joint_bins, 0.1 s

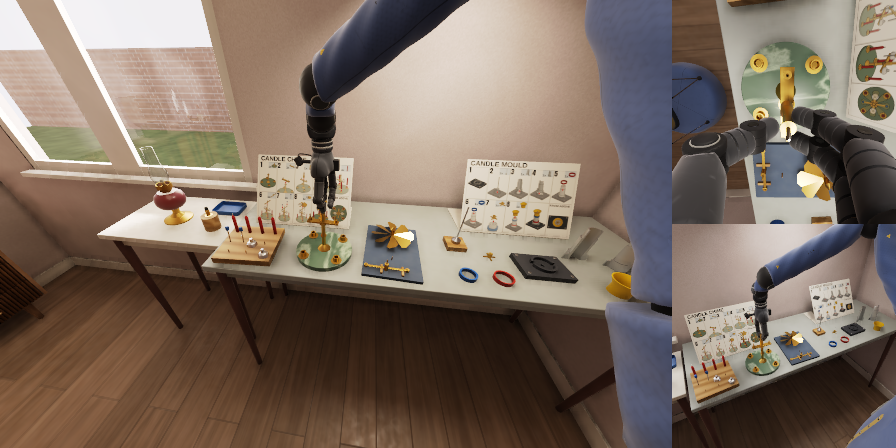R joints 141 9 -144 100 -40 43 -162, 781 -55 1009, 0 0 -100, 93 -37 0, 11, tips 0 -17 176, 15 17 178, -15 17 178. Torso joints 540. Base. Head -7 34. Camera 144 -14 1374, 82 -10 -57, -12 -99 0

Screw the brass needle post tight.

128 127 128 127 127 129 128 11 128 128 128 128 128 128 128 128 128 128 128 128 128 128 128
